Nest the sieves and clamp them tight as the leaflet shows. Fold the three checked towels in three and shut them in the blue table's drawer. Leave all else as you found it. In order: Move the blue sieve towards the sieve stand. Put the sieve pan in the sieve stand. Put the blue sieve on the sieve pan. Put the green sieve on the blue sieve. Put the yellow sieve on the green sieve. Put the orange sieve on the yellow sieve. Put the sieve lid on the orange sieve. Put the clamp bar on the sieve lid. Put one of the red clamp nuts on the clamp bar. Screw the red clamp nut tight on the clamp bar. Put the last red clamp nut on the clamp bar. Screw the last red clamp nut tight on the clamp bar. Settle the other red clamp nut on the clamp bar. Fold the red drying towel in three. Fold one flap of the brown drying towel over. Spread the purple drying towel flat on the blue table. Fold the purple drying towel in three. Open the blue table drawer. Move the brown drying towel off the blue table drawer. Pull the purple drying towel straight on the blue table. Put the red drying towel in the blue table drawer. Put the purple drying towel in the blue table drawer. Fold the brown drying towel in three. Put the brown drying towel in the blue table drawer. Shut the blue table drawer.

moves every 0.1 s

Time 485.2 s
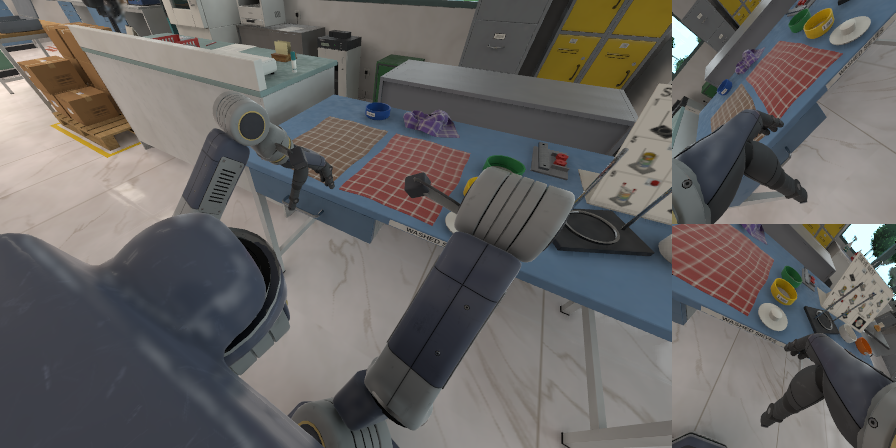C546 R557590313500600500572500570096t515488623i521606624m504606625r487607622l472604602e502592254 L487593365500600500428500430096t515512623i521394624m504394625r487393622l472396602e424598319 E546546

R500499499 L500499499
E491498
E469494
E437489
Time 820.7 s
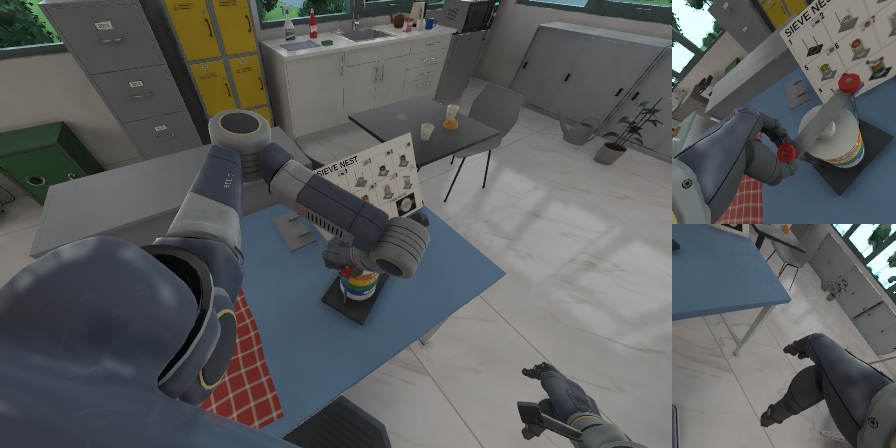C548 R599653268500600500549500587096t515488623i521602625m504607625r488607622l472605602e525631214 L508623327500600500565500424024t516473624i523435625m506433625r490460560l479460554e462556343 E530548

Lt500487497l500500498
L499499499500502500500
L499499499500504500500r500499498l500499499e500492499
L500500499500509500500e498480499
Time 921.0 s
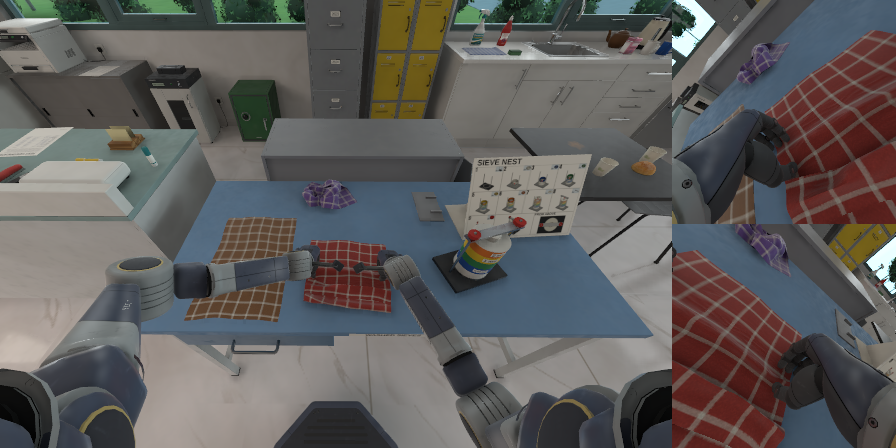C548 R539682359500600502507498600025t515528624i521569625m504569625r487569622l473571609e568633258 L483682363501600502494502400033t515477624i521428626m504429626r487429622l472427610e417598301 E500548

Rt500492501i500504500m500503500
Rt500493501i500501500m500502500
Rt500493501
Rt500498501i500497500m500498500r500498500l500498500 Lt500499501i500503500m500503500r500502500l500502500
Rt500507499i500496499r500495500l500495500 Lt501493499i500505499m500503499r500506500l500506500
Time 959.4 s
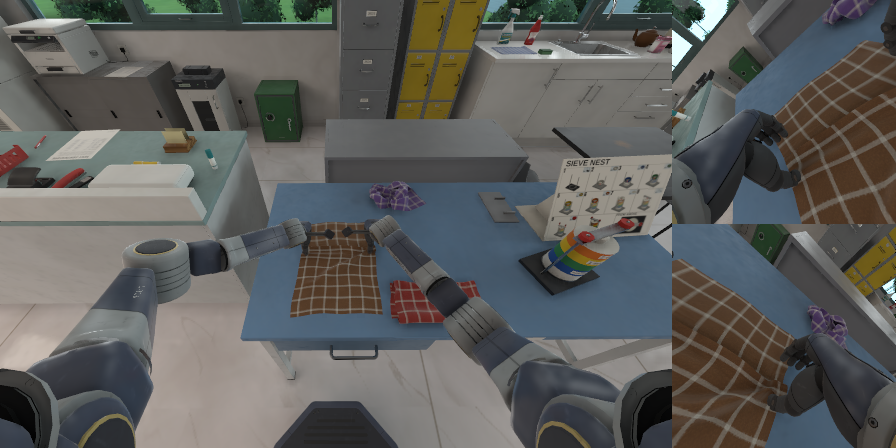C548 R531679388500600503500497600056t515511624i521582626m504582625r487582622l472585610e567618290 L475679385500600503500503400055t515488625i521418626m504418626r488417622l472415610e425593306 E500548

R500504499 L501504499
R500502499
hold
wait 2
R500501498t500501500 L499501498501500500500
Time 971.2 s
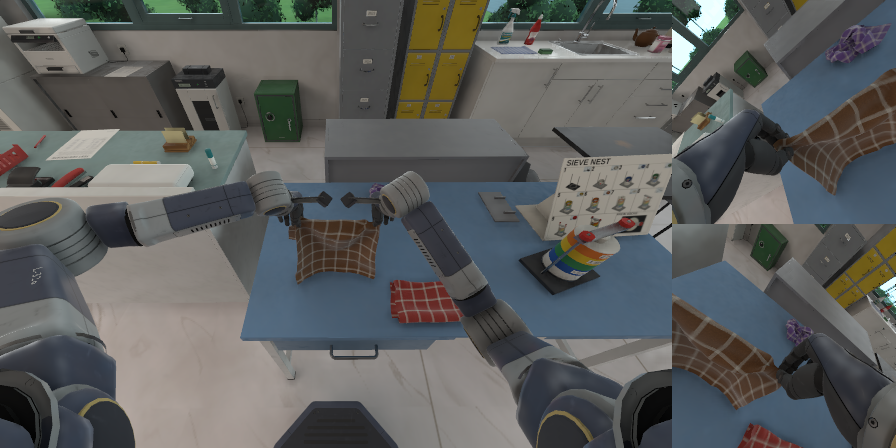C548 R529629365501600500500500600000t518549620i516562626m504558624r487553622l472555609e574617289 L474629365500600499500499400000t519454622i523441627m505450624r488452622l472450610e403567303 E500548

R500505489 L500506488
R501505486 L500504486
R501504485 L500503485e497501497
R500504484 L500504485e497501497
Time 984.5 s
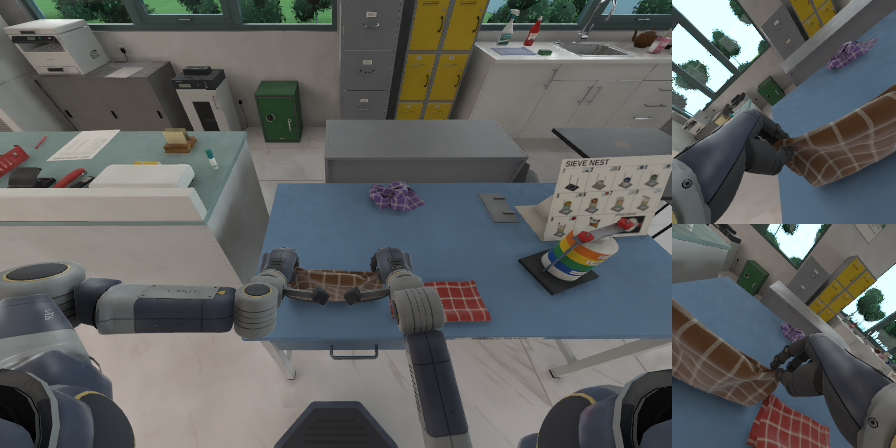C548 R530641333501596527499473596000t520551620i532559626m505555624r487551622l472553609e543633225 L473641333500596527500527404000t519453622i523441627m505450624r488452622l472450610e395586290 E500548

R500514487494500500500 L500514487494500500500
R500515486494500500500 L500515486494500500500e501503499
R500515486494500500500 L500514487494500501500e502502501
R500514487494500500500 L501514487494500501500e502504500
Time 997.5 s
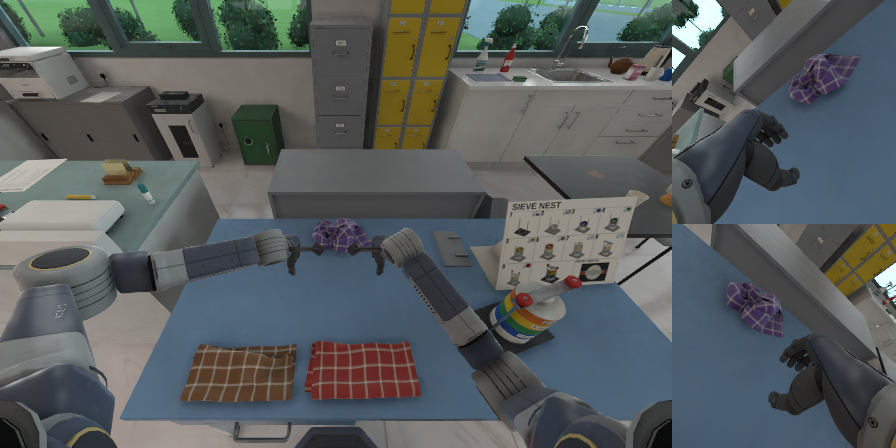C544 R533654365500600500499500600049t515515624i521579625m504579625r487579622l472582609e576626276 L469654364500600500500500400049t514485624i521421625m504421626r488420622l473418609e403580299 E500544

hold
hold
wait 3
B503500500
B512500499
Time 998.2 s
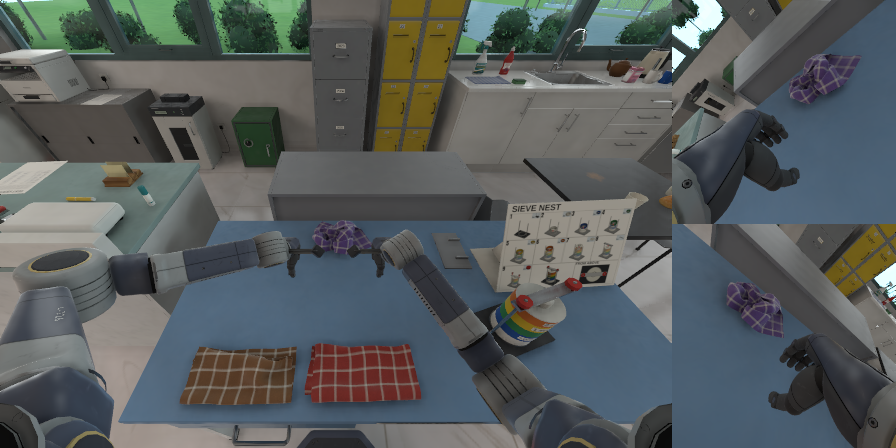C544 R533654365500600500499500600049t515515624i521579625m504579625r487579622l472582609e576626276 L469654365500600500500500400049t514485624i521421625m504421626r488420622l473418609e403580300 E500544

B522500498
B526500498
B521500499
hold
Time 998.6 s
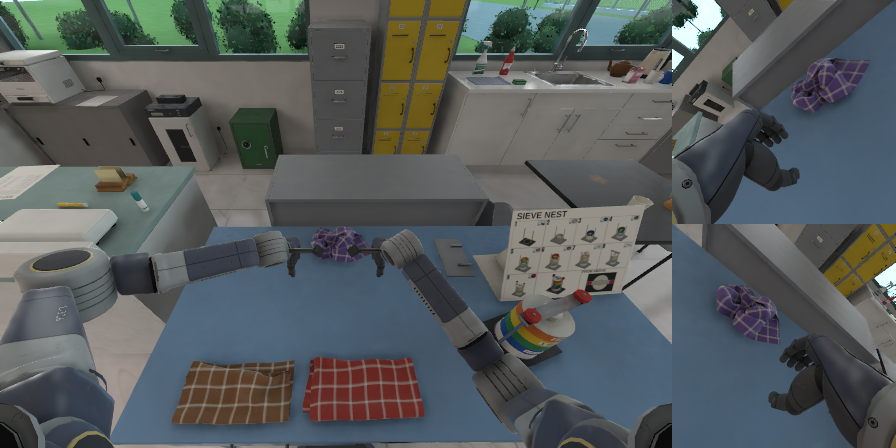C544 R533655364500600499500501600049t515515624i521579625m504579625r487579622l472582609e576625275 L469655364500600499500499400049t514485624i521421625m504421626r488420622l473418609e404580298 E500544

hold
hold
hold
hold
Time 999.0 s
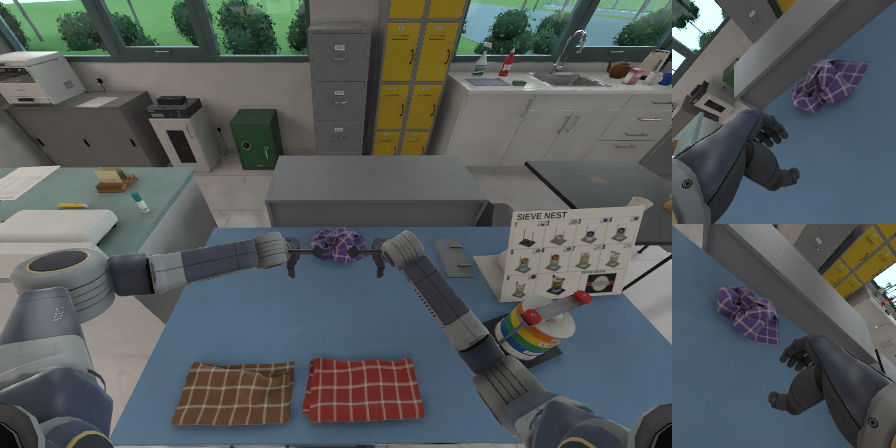C544 R533654365500600500499500600049t515515624i521579625m504579625r487579622l472582609e576626277 L469654365500600500500500400049t514485624i521421625m504421626r488420622l473418609e403580301 E500544

hold
hold
hold
hold
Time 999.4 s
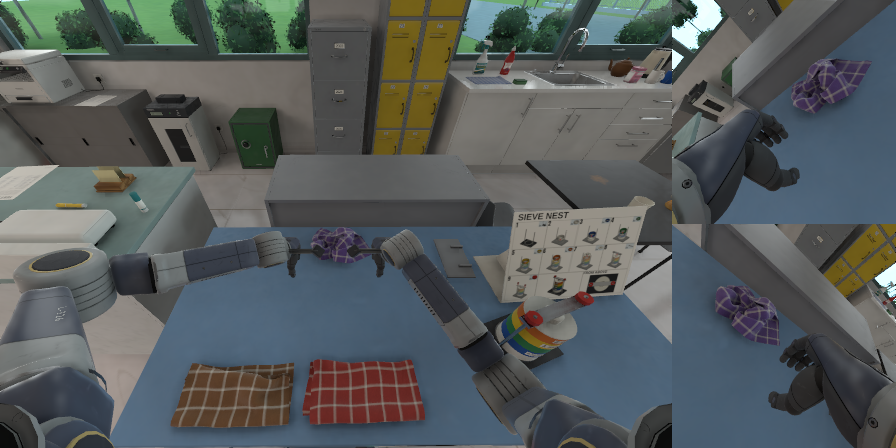C544 R533655364500600500499500600049t515515624i521579625m504579625r487579622l472582609e576625275 L469655364500600499500499400049t514485624i521421625m504421626r488420622l473418609e403580299 E500544

hold
R500499499
hold
Re501503504 Le500502501
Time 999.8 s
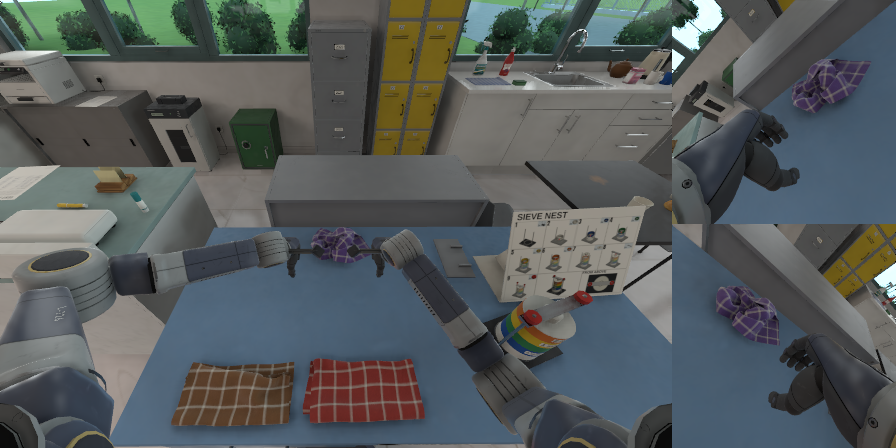C544 R533654365500600500500500600049t515515624i521579625m504579625r487579622l472582609e576625276 L469654365500600500500500400049t514485624i521421625m504421626r488420622l473418609e403580300 E500544

R500499499e501507505 L501499499e499504501
Re502509506 Le499506501
R500497499e502509508 L500497499e498506501
Re502511509 Le498507501
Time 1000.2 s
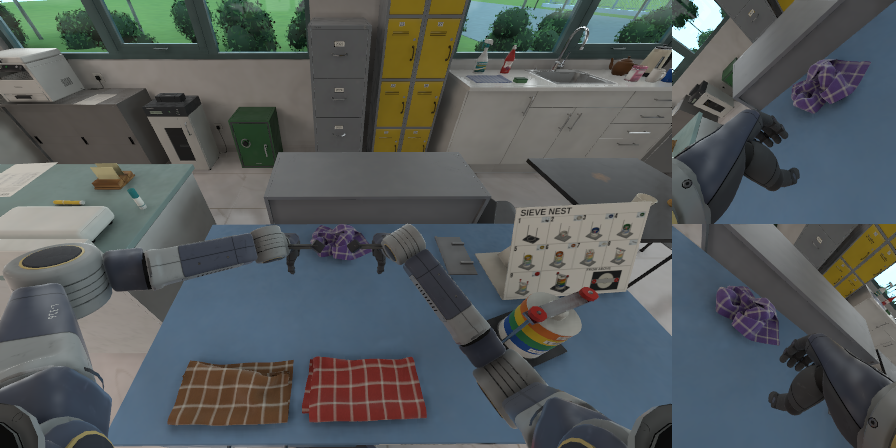C544 R533649365500600500500500600049t515515624i521579625m504579625r487579622l472582609e577624278 L469649364500600500500500400049t514485624i521421625m504421626r488420622l473418609e402577300 E500544

Re502512510 Le498508501
Re502513510 Le498509501
Re502513510 L500499499e498509501
Re502512511 Le499509501
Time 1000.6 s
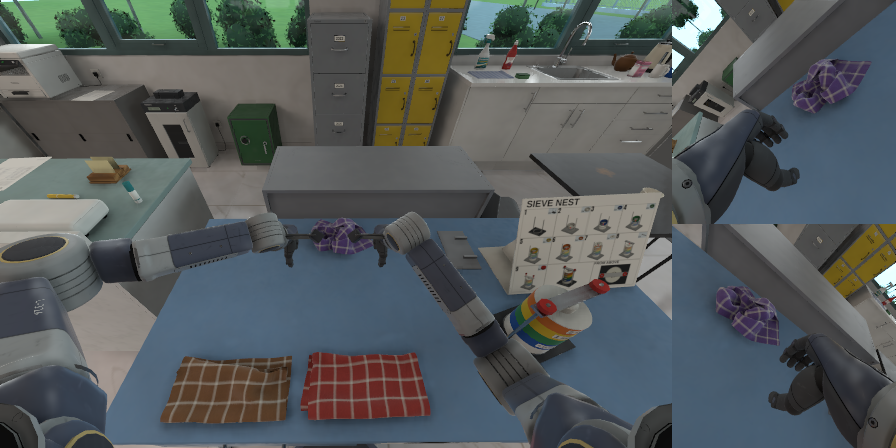C544 R533642365500600500500500600049t515515624i521579625m504579625r487579622l472582609e578623282 L469642364500600500500500400049t514485624i521421625m504421626r488420622l473418609e401573300 E500544

Re502512511 Le499509501
Re501511511 Le499509501
R500500499e501510509 Le500508501
Re501508508 Le500507501
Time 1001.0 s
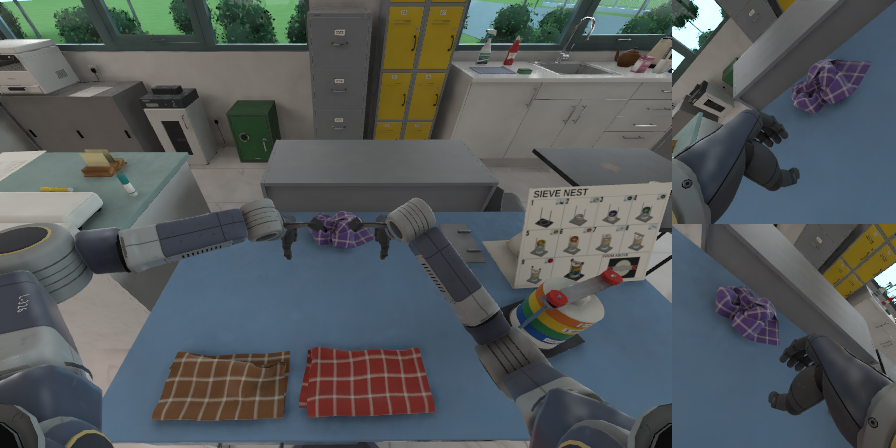C544 R533632365500600500500500600049t515515624i521579625m504579625r487579622l472582609e578618286 L469632364500600500500500400049t514485624i521421625m504421626r488420622l473418609e401568300 E500544

Re501506507 L500500499e500506501
Le501504501
R501500499
hold
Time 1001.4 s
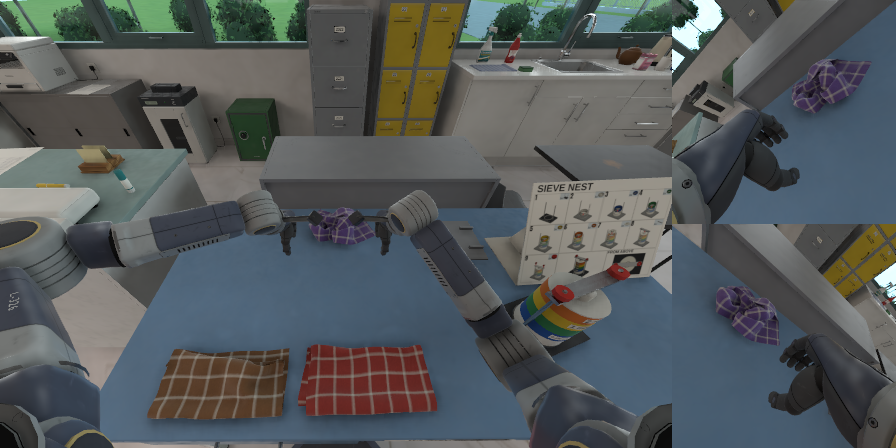C544 R533628365500600500500500600049t515515624i521579625m504579625r487579622l472582609e579616288 L469628364500600500500500400049t514485624i521421625m504421626r488420622l473418609e400565300 E500544

hold
hold
R500501502500499500500
R500503506
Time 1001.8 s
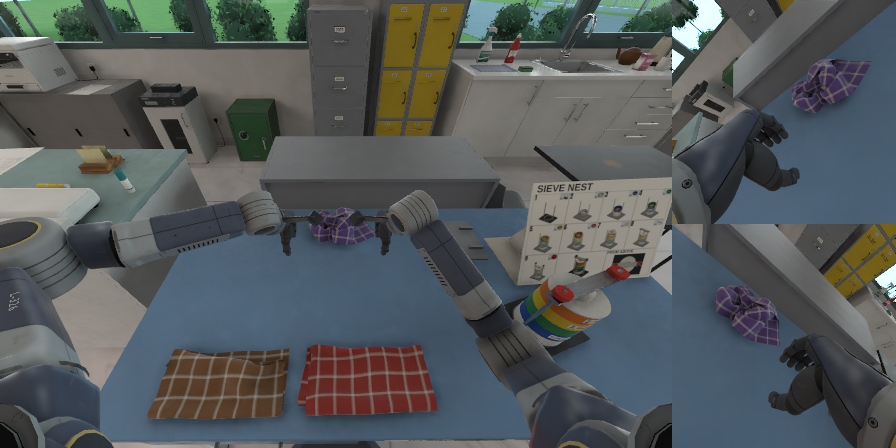C544 R533629366500600500499500600049t515515624i521579625m504579625r487579622l472582609e579616288 L469629365500600500500500400049t514485624i521421625m504421626r488420622l473418609e400565300 E500544

R500505511501497500500 L501500499
R499507517501495500500i500499500m500499500l500499500
R499510522501494500500
R499511525501494501500t500501500i499500500m500501500r500499500
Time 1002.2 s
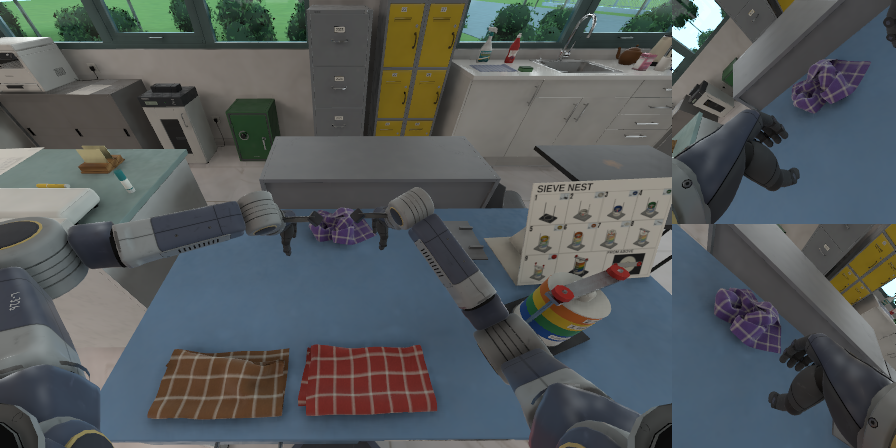C544 R533633374500600500491500600049t515515624i521578625m504578625r487579622l472581609e578615290 L469629365500600500500500400049t514485624i521421625m504421626r488420622l473418609e400566300 E500544

R500511526502494501500i500499500m500500501
R500511526502494500500i500500501
R499511525502494500500t501505500i500498500m500498500
R499511525502494500500t500501500i500499500m500499500l500499500
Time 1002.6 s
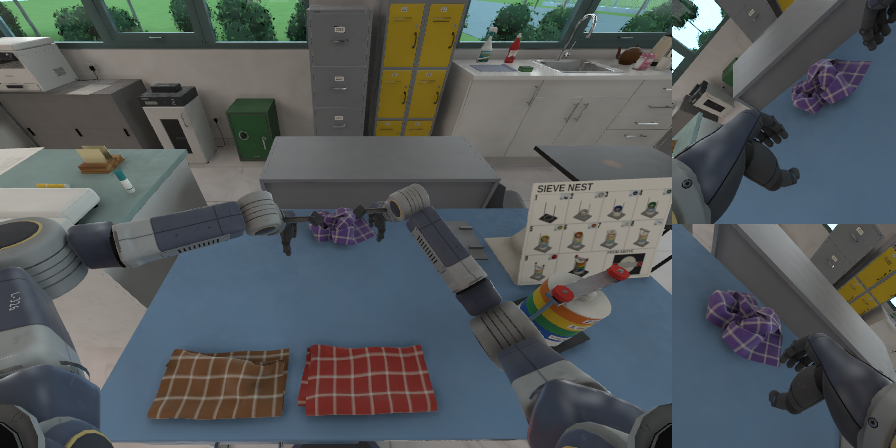C544 R532638386500600502482498598045t515518624i521577625m504578625r487579622l472581609e577611294 L469629364500600500500500400049t514485624i521421625m504421626r488420622l473418609e400565300 E500544

R499510524502494501500
R499510523501494501500t500498500
R498510520501495500500
R497510517501495500500
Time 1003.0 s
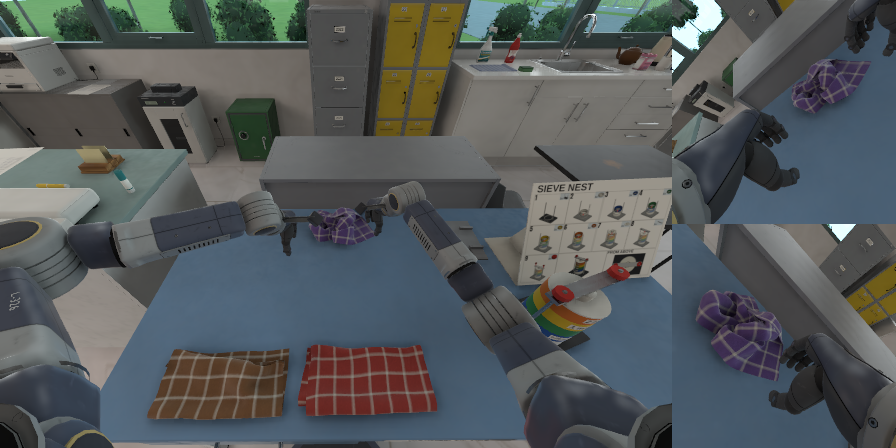C544 R531643396499600503474497596046t515516624i521577625m504578626r487579622l472580609e573607299 L469629364500600500500500400049t514485624i521421625m504421626r488420622l473418609e400565300 E500544

R497509516501495500500
R497508515501496500500
R497509514501496500500
R496509514501495500500
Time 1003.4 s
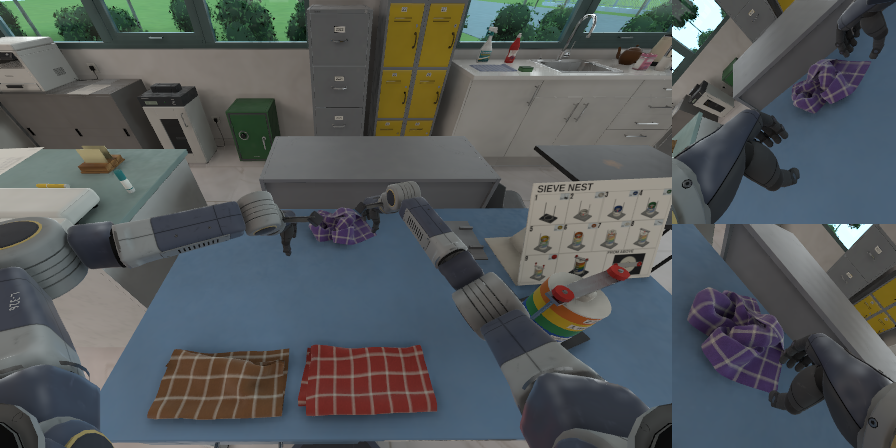C544 R530647402499600503468497595046t515516624i521577625m504578626r487579622l472580609e569603304 L469629364500600500500500400049t514485624i521421625m504421626r488420622l473418609e400565300 E500544

R496509512500496500500
R497508510500497500500
R499508506
R500508503501499500500
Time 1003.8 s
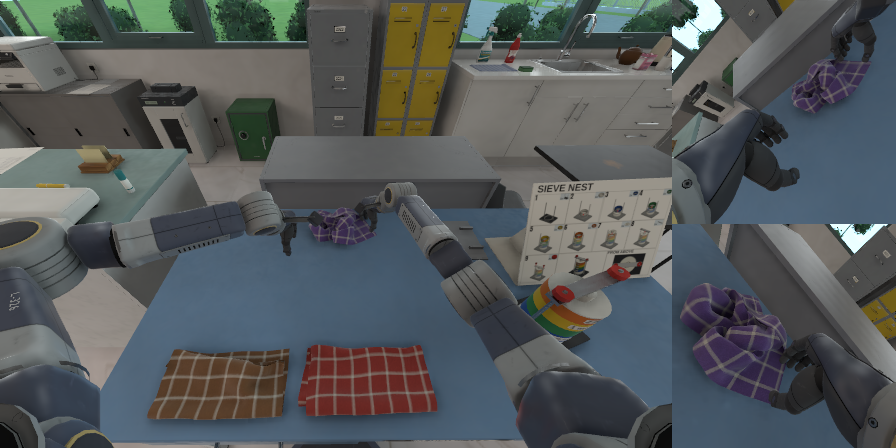C544 R529651407499600503463497593046t515516624i521577625m504578626r487579622l472580609e564599307 L469629364500600500500500400049t514485624i521421625m504421626r488420622l473418609e400565299 E500544

R500507501
R500507499
R500507498
R500506498
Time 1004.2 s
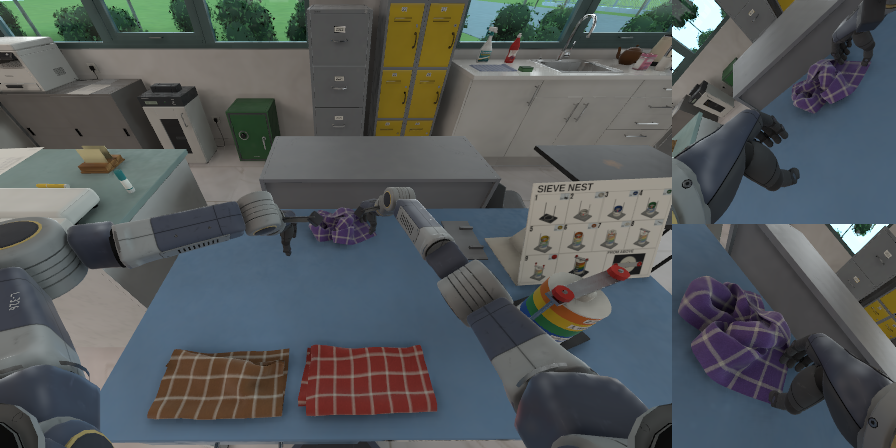C544 R529655408499600504463496593046t515516624i521577625m504578626r487579622l472580609e562599307 L469629364500600500500500400049t514485624i521421625m504421626r488420622l473418609e400565300 E500544

R500503498
R500502498
hold
hold
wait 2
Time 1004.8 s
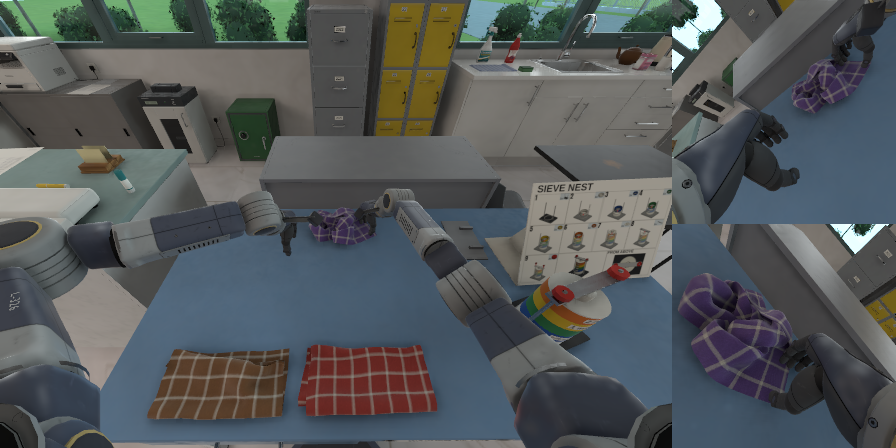C544 R529656408499600504463496593046t515516624i521577625m504578626r487579622l472580609e561599307 L469629364500600500500500400049t514485624i521421625m504421626r488420622l473418609e400565300 E500544

hold
R501498498
hold
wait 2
R499501498500500501500
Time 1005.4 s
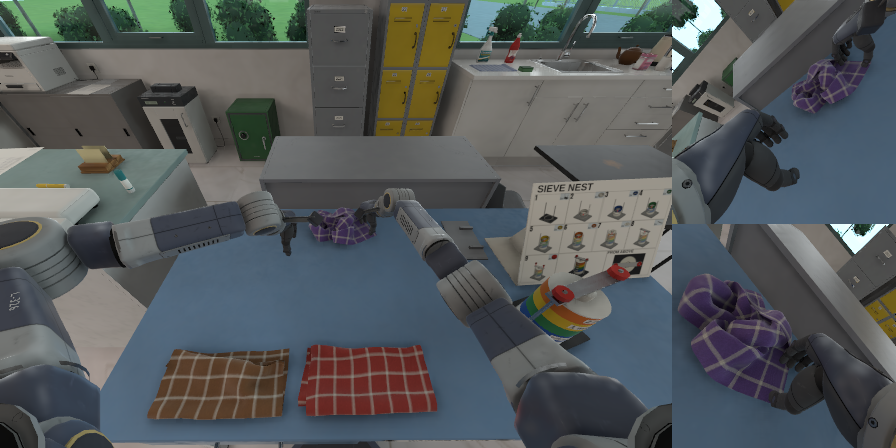C544 R529656408499600504463496593046t515516624i521577625m504578626r487579622l472580609e562599307 L469629364500600500500500400049t514485624i521421625m504421626r488420622l473418609e400565300 E500544

R498502498
R499502498
R500502499
R500503498
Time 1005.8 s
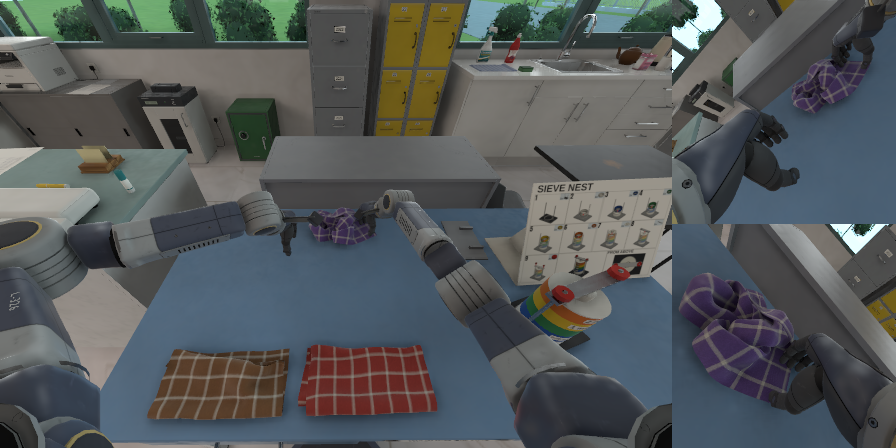C544 R528657408498600504463496593046t515516624i521577625m504578626r487579622l472580609e561599307 L469629364500600500500500400049t514485624i521421625m504421626r488420622l473418609e400565300 E500544

R500503498
R501503498
R501504498
hold
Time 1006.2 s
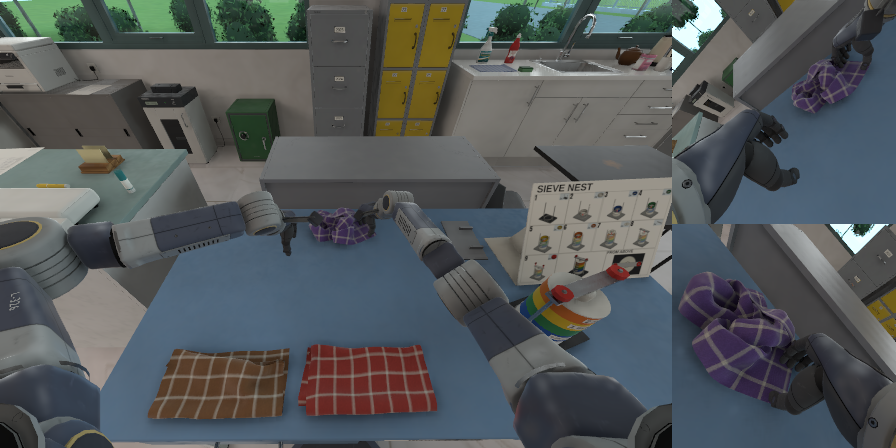C544 R528658408498600504463496593047t515516624i521577625m504578626r487579622l472580609e560599308 L469629365500600500500500400049t514485624i521421625m504421626r488420622l473418609e400566300 E500544

hold
hold
Rt500503500i500498500m500497500r500497500l501497500
Rt501509499i500495499m500497499r500493500l501494500
Rt502519497i500491499m500495499l500494500
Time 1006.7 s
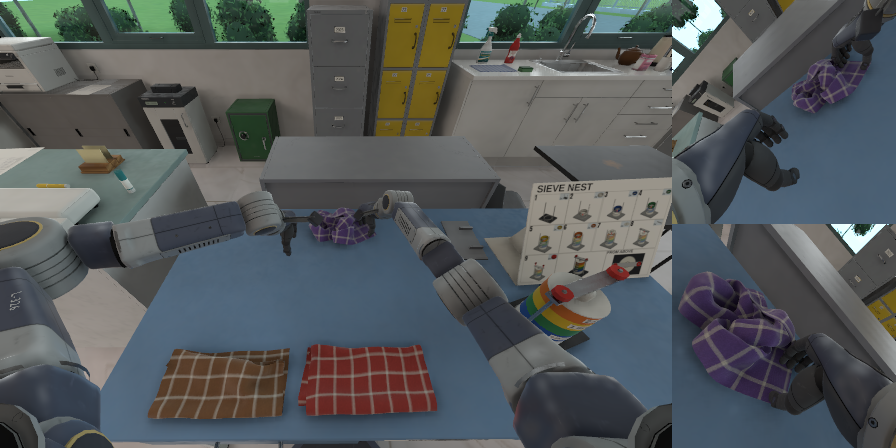C544 R528658408498600503463496593043t515518624i521575625m504576625r487575622l473577609e560598308 L469629365500600500500500400049t514485624i521421625m504421626r488420622l473418609e400566300 E500544

R501504498t502523495i500489498m500494498r500495500l500496500
Rt500497501i500501500m500498500r500501500l500501500
Rt499496502i500501501m500499501r500495500l500495500
Rt500500501i500498501m500498501
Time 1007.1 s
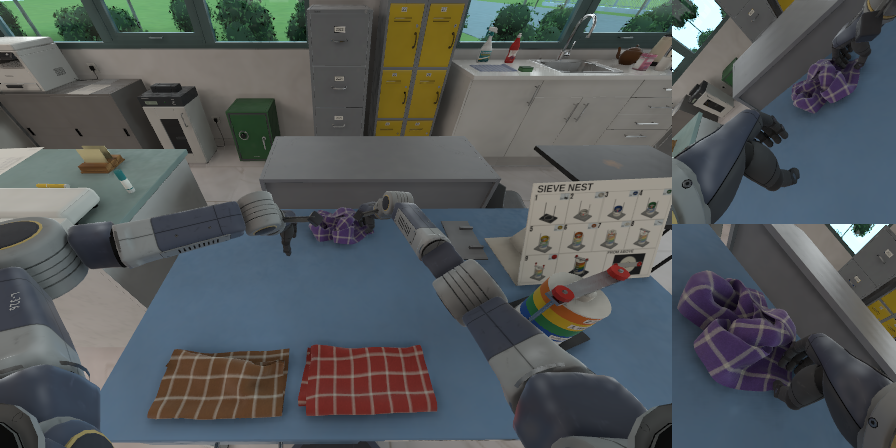C544 R528658408498600504463496593025t516531622i521570625m504572625r487571622l472573609e560599308 L469629364500600500500500400049t514485624i521421625m504421626r488420622l473418609e400566300 E500544

Rt500506499i500493499m500496499
Rt501509498i500493498m500495499r500497500l500497500
R501502497500500501500t500508498i500494498m500496499r500497500l500497500
Rt500507498i500495499m500496499r500497500l500497500
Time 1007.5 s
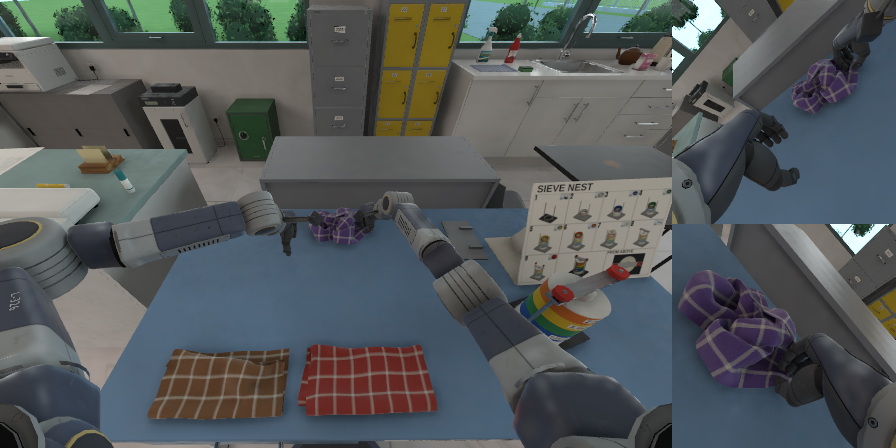C544 R528658408498600504463496593010t516539621i521562623m504567624r487565622l472567609e560599308 L469629364500600500500500400049t514485624i521421625m504421626r488420622l473418609e400565300 E500544

R501501498501500500500t501508498i500495500m501496500r500497500l500497500
Rt501509497i499494499m501496500
Rt501513495i499492498m500495500r500497500l500497500
R501501497501500501500t502514494i499490497m500494499r500497500l500497500
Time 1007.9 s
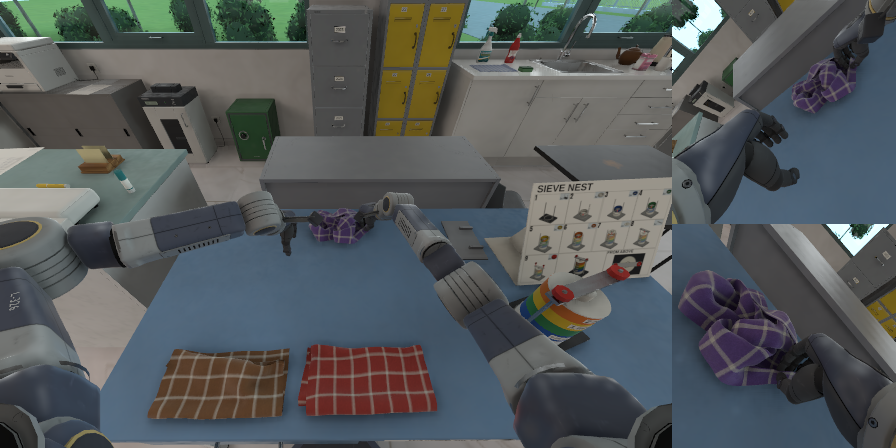C544 R528658408498600505463494593001t516545619i520559624m504563624r487562622l472564609e561600307 L469629364500600500500500400049t514485624i521421625m504421626r488420622l473418609e400566300 E500544

Rm500494499r500497500l500497500
Rt502517492i500486495m500493498r500497500l500497500
R501501497501500500500t503519491i500485495m500492498r500497500
Rt503521489i500483493m500492497l501498500
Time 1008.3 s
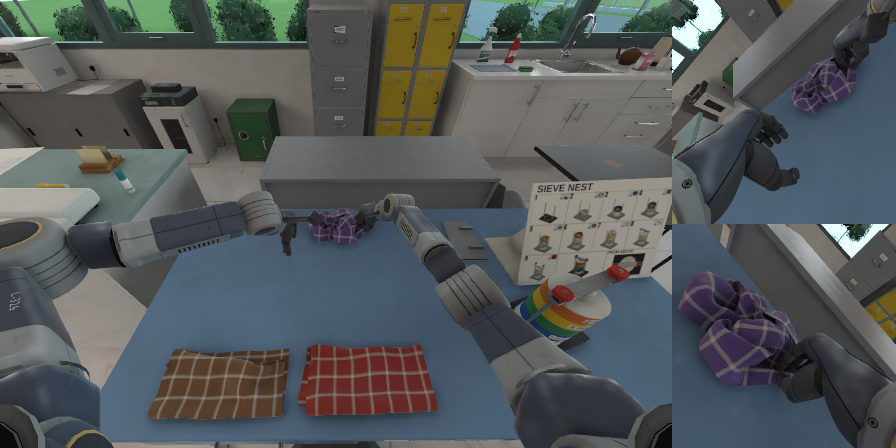C544 R528658408497600507463492592000t516545620i521559624m504561624r487558622l472560609e562601306 L469629364500600500500500400049t514485624i521421625m504421626r488420622l473418609e400566300 E500544

R501501497501500501500t503523488i499481493m501491497r500498500l501498500
R501501497502500501500t503524487i499481492m501490496r500498500l500498500
R501501497502500501500i499480492l500498500
R501501498502500501500t503525486r500498500
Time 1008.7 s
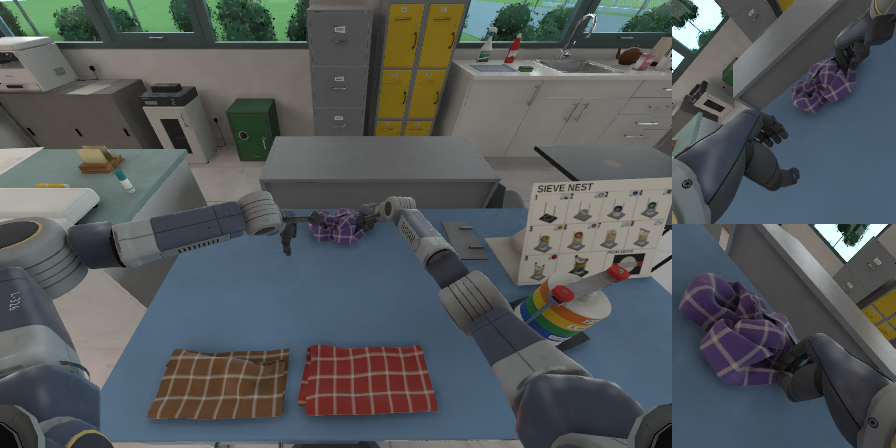C544 R528658408495599510463489592000t516546620i521560625m505560624r487556622l472558609e563603305 L469629364500600500500500400049t514485624i521421625m504421626r488420622l473418609e400566300 E500544

Ri499479491m500490496l500499500
Rl500499500
hold
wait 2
R501500497
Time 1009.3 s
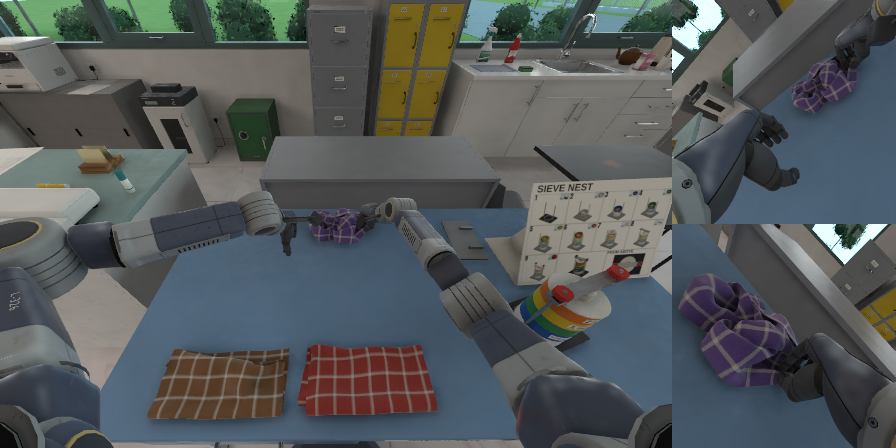C544 R528658408495599511463488592000t514546620i516560625m504559624r487554622l472556609e563604304 L469629364500600500500500400049t514485624i521421625m504421626r488420622l473418609e400566300 E500544

R501499497499500499500m501490496
R502495496498500499500
R502491496497500499500
R502488496496500498500e503492506
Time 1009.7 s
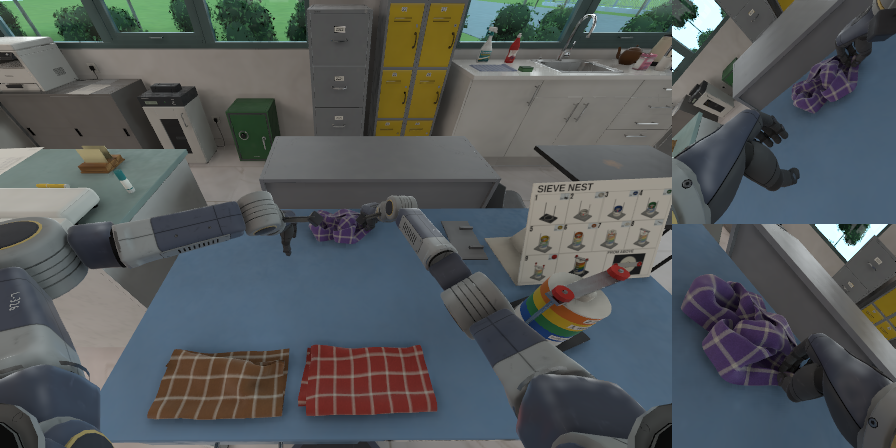C544 R529657407496600509463490592000t514546620i516560625m504560625r487554622l472556609e564603304 L469629364500600500500500400049t514485624i521421625m504421626r488420622l473418609e400565300 E500544

R503487495496500498500r500499500e504491507
R503487494496500498500l500499500
R502488492496500498500 L500499499
R502490488
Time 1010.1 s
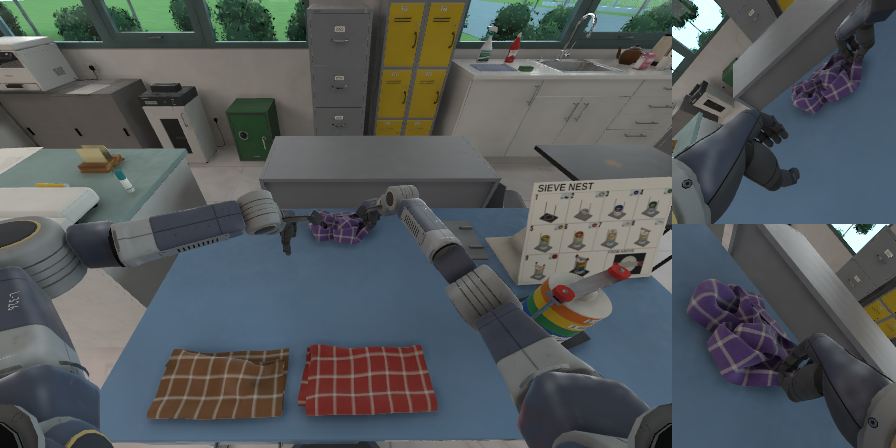C544 R530651404499600502463498593000t514546620i516560625m505559625r487553622l472555609e566600306 L469628364500600500500500400049t514485624i521421625m504421626r488420622l473418609e400565300 E500544

R503491484498500499500
R504493480
R504494478i503478492
R504496476
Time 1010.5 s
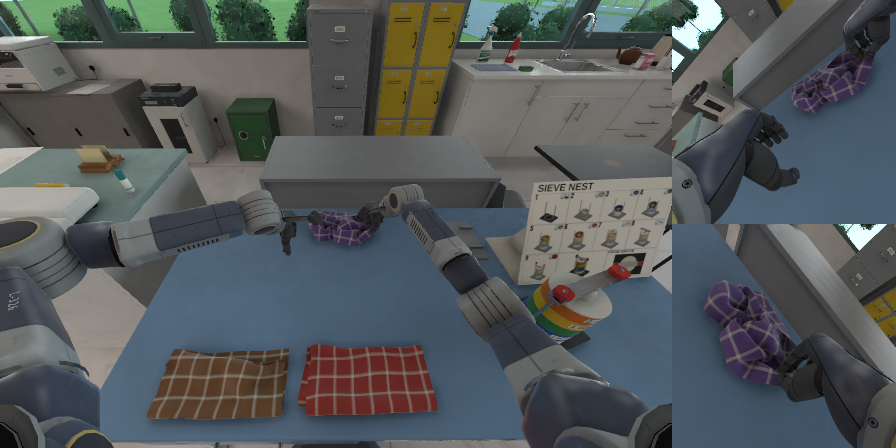C544 R531648397500600500463500593000t514546620i516560625m505559625r487553622l472555609e572605301 L469628364500600500500500400049t514485624i521421625m504421626r488420622l473418609e400565299 E500544

R504496476t505526486m500489496
R503495476t506527485i504478491
R503495476r500499500l500499500
R504496476t506528484m501489495
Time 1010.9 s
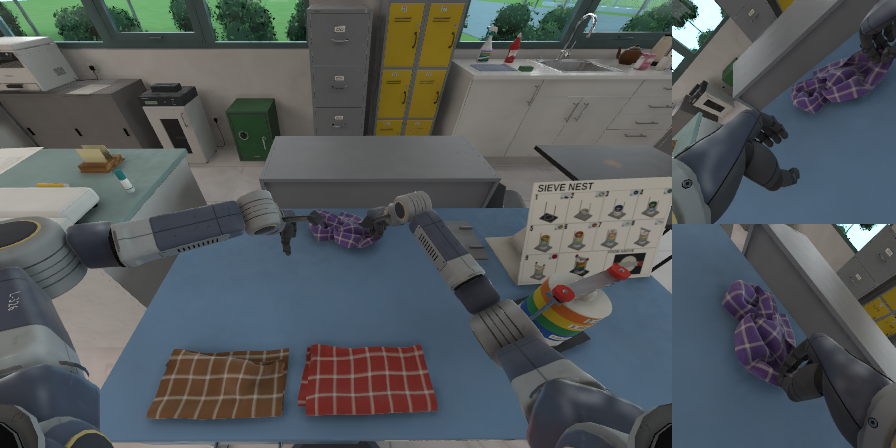C544 R533647387500600500463500593000t514545621i516559625m504559625r487553622l472555609e577612294 L469628364500600500500500400049t514485624i521421625m504421626r488420622l473418609e400565300 E500544

R504496476
R503496476
R502497476e508508486
R502498476
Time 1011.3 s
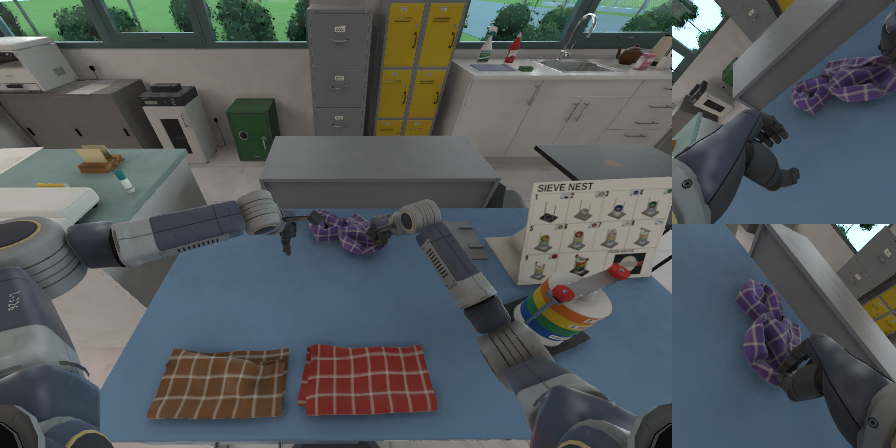C544 R534645377500600500463500593000t514545621i516559625m505559625r487552622l472554609e580617287 L469628364500600500500500400049t514485624i521421625m504421626r488420622l473418609e400565300 E500544

R502498476
R500499476
R500499476
R500499476
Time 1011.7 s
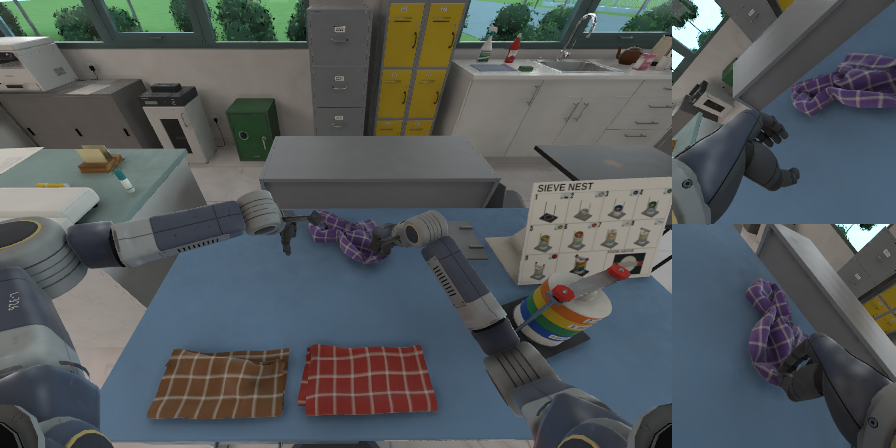C544 R534645366500600500463500593000t514545621i516559625m505559625r487552622l472554609e581622279 L469628365500600500500500400049t514485624i521421625m504421626r488420622l473418609e400565300 E500544

R500499476
R501500475
R500500475
R500500476
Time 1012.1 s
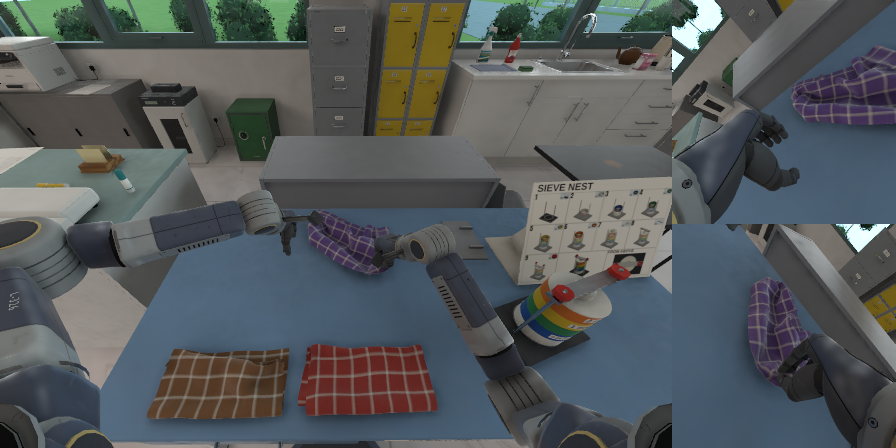C544 R534645356500600500463500593000t514545621i516559625m505559625r487552622l472554609e580627271 L469628365500600500500500400049t514485624i521421625m504421626r488420622l473418609e400565300 E500544

R500499477
R500499478
R500500481
R500500486e499503491
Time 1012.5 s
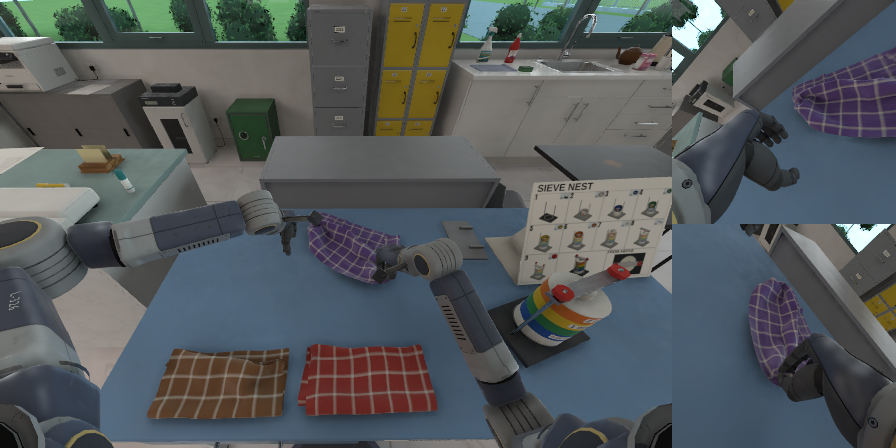C544 R534645347500600500463500593000t514545621i516559625m505559625r487552622l472554609e577631263 L469628365500600500500500400049t514485624i521421625m504421626r488420622l473418609e400565300 E500544

R500500492
R500500496
hold
R501499499
hold
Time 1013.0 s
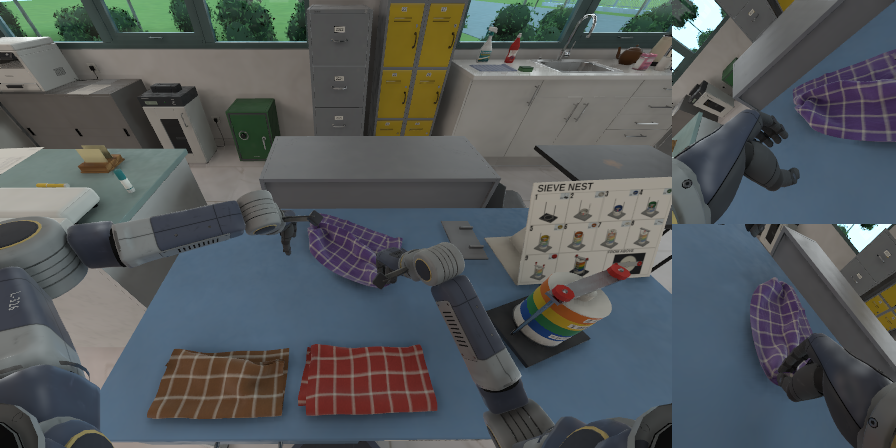C544 R534645345500600500463500593000t514545621i516559625m505559625r487552622l472554609e577631261 L469628365500600500500500400049t514485624i521421625m504421626r488420622l473418609e400565300 E500544

hold
hold
R500500499
R500501500
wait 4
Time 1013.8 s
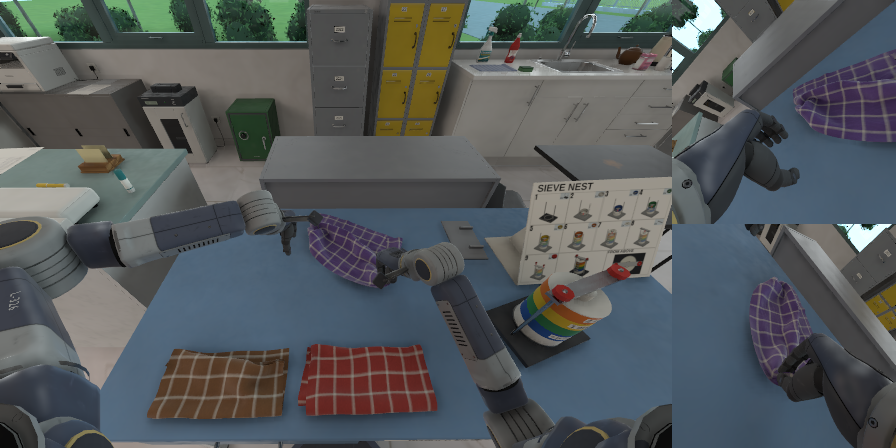C544 R534645345500600500463500593000t514545621i516559625m505559625r487552622l472554609e577631262 L469628365500600500500500400049t514485624i521421625m504421626r488420622l473418609e400565300 E500544

R499500497500501500500
R498501495500503500500
R496502492500507500500
R495503489500510500500
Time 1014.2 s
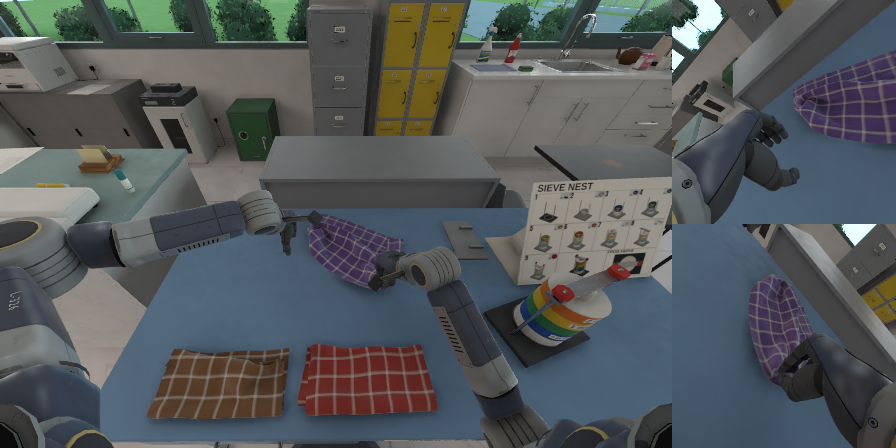C544 R533646343500600500470500595000t514545621i516559625m505559625r487552622l472554609e575632260 L469628365500600500500500400049t514485624i521421625m504421626r488420622l473418609e400565300 E500544

R493504486500512500500
R492505485500513500500
R492505485500513500500
R492505485500514500500
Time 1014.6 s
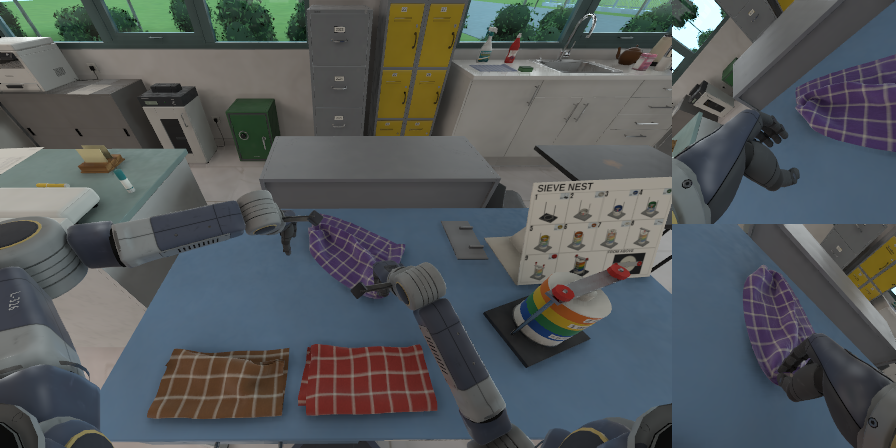C544 R530648337500600500489500599000t514545621i516559625m505559625r487552622l472554609e569635253 L469628365500600500500500400049t514485624i521421625m504421626r488420622l473418609e400565300 E500544

R492506485500514500500
R492506485500513499500
R493505485500512499500
R492505486500512500500
